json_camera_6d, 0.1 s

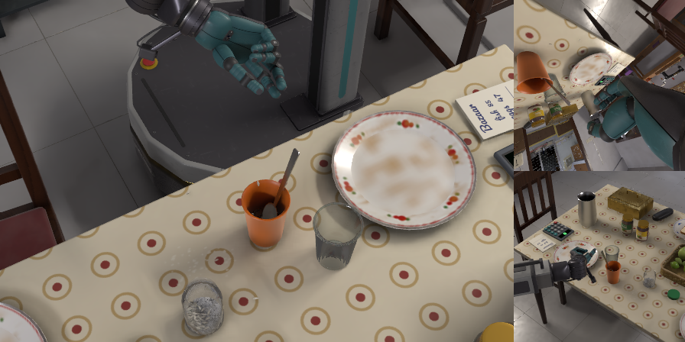R 15 -128 1294, 56 74 -37, 62 -8 78, 34, tips 15 23 122, 24 72 123, 6 72 123, -9 31 78, -18 32 70. Camera 1243, 0 -56 -83
{"arm": {"position": [0.015, -0.128, 1.294], "rotation": [-0.549, 0.672, 0.497, 0.617, -0.076, 0.784], "gripper": 0.034, "thumb": [0.015, 0.023, 0.122], "index": [0.024, 0.072, 0.123], "middle": [0.006, 0.072, 0.123], "ring": [-0.009, 0.031, 0.078], "little": [-0.018, 0.032, 0.070]}}

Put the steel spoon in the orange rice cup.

{"done": true}
